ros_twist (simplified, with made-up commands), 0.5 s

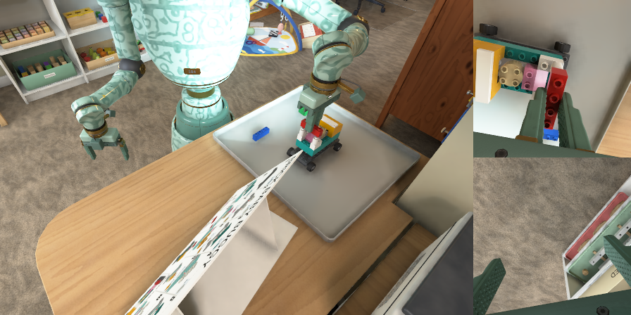R 372 -294 676, 0 0 -100, 0 100 0, 110. L 472 369 930, 0 0 -100, 67 -75 0, 14. Base. Camera 1057 169 1440, -67 0 -74, -2 100 1

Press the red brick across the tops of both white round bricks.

right_twist: {linear: {x: 0.000, y: 0.000, z: 0.000}, angular: {x: 0.00, y: 0.00, z: 0.00}}
right_gripper: {position: 0.110}
left_twist: {linear: {x: 0.001, y: -0.002, z: -0.013}, angular: {x: 0.01, y: -0.02, z: -0.02}}
left_gripper: {position: 0.006}
cmd_vel: {linear: {x: 0.000, y: 0.000}, angular: {z: 0.000}}
